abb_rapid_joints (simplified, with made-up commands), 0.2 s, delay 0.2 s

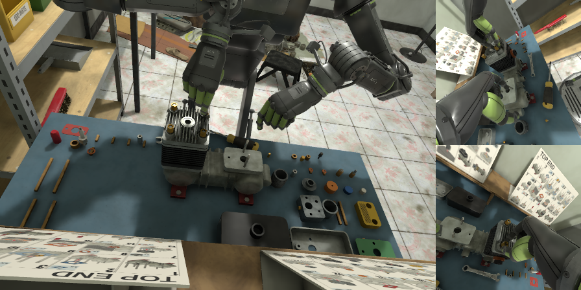R joints 83 37 -89 135 48 -103 105, 394 -111 227, 0 0 -100, 98 -21 0, 1, tips 15 35 124, 16 58 126, 7 45 63, -10 43 56, -22 42 51. L joints 40 40 -46 124 67 -78 -8, 371 73 182, 0 0 -100, -31 95 0, 39, tips 15 -10 124, 15 -84 125, 7 -43 74, -10 -40 66, -21 -39 60. Torso joints 452. Base. Camera 892 -154 662, -66 13 -74, -1 98 18
T_ROB_R: MoveAbsJ [82.9,37.4,-89.1,134.6,47.8,-102.9,104.5], v10, fine, tool0;
T_ROB_R: g_MoveTo 1.3;
T_ROB_R: Set_thumb [14.9,35.1,124.3];
T_ROB_R: Set_index [15.8,57.8,125.9];
T_ROB_R: Set_middle [6.5,45.1,63.1];
T_ROB_R: Set_ring [-9.8,42.9,55.9];
T_ROB_R: Set_little [-21.9,41.7,50.6];
T_ROB_L: MoveAbsJ [40.4,40.0,-46.0,124.2,67.2,-77.6,-7.7], v10, fine, tool0;
T_ROB_L: g_MoveTo 39.2;
T_ROB_L: Set_thumb [14.8,-9.6,124.1];
T_ROB_L: Set_index [15.1,-84.3,125.2];
T_ROB_L: Set_middle [6.6,-43.4,74.4];
T_ROB_L: Set_ring [-9.8,-40.2,66.0];
T_ROB_L: Set_little [-21.2,-39.3,59.7];
Set_torso [451.9];
Set_base [0.0,0.0,0.0];

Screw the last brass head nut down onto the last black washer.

T_ROB_R: MoveAbsJ [83.7,50.4,-90.2,135.8,49.2,-74.9,69.3], v300, fine, tool0;
T_ROB_R: g_MoveTo 11.1;
T_ROB_R: Set_thumb [14.0,27.5,123.6];
T_ROB_R: Set_index [14.8,65.5,125.1];
T_ROB_R: Set_middle [6.5,44.1,66.1];
T_ROB_R: Set_ring [-9.7,40.9,58.0];
T_ROB_R: Set_little [-21.9,40.7,52.5];
T_ROB_L: MoveAbsJ [40.1,40.0,-46.2,124.0,67.0,-77.2,-7.9], v10, fine, tool0;
T_ROB_L: Set_thumb [14.8,-8.8,124.8];
T_ROB_L: Set_index [15.2,-84.5,125.2];
T_ROB_L: Set_middle [6.6,-43.3,73.6];
T_ROB_L: Set_ring [-9.9,-40.1,65.2];
T_ROB_L: Set_little [-21.1,-39.3,59.8];
Set_torso [454.5];
